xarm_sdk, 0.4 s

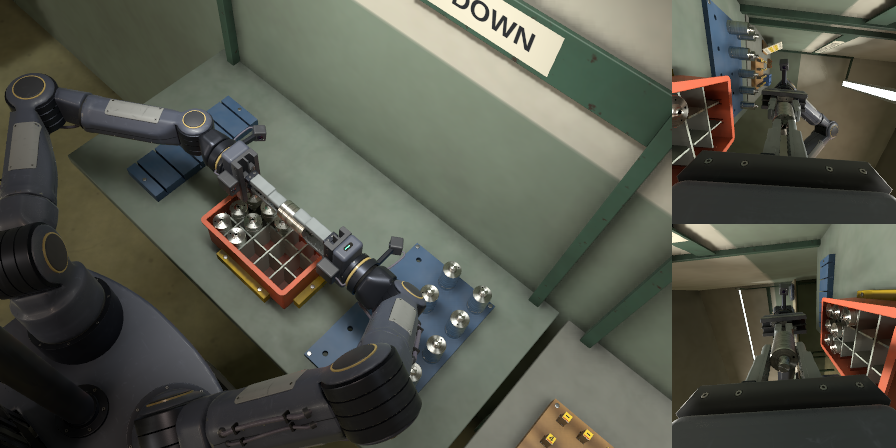R 437 -70 198, 0 100 0, 0 0 -100, 35. L 437 -12 198, 0 -100 0, 0 0 100, 8. Base. Camera 79 -458 1138, 37 32 -87, 69 -72 3
right.set_servo_cartesian([437.2, -69.5, 198.3, -90.1, 0.1, -0.1])
right.set_gripper_position(269)
left.set_servo_cartesian([436.7, -12.0, 198.4, 90.1, 0.2, 0.0])
left.set_gripper_position(65)
base.move(0.0, 0.0, 0.0)

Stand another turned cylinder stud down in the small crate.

right.set_servo_cartesian([436.5, -67.6, 197.9, -90.3, 0.2, 0.0])
right.set_gripper_position(394)
left.set_servo_cartesian([436.8, -13.2, 199.1, 90.0, 0.1, 0.2])
left.set_gripper_position(0)
base.move(0.0, 0.1, 0.0)
